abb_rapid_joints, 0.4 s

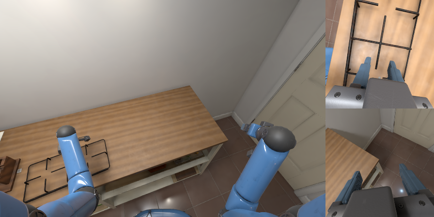R joints 28 2 143 0 -105 0, 439 -406 359, 57 -30 -77, -47 -88 0, 86. L joints 32 13 86 -20 -96 79, 419 519 114, -14 31 -94, 91 40 0, 40. Torso joints 839. Base. Head 0 50. Camera 107 0 911, 64 0 -77, 0 -100 0
T_ROB_R: MoveAbsJ [28.0,1.9,142.8,0.0,-104.6,0.2], vmax, fine, tool0;
T_ROB_R: g_MoveTo 86.1;
T_ROB_L: MoveAbsJ [32.3,13.1,86.4,-19.8,-96.1,78.9], vmax, fine, tool0;
T_ROB_L: g_MoveTo 40.3;
Set_torso [839.3];
Set_base [0.0,0.0,0.0];
Set_head [0.1,50.0];

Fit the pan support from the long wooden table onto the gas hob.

T_ROB_L: MoveAbsJ [33.2,13.1,82.8,-19.7,-92.4,79.1], vmax, fine, tool0;
Set_base [0.0,-0.1,0.0];
Set_head [0.2,49.9];
